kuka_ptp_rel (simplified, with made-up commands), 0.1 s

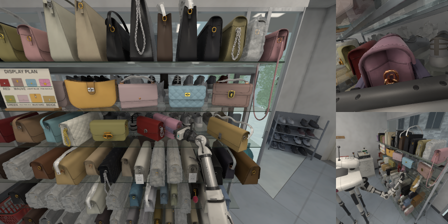R joints 40 55 -33 87 -88 51 -39, 939 -23 1189, 70 71 9, 71 -70 -1, 67. Torso joints 659. Base. Head 0 17. Camera 264 0 1496, 96 0 -30, 0 -100 0

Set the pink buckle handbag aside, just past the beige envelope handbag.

PTP_REL {A1 -0.48, A2 0.46, A3 0.57, A4 -0.24, A5 0.56, A6 -0.65, A7 -0.13}
GRIP(57.6)
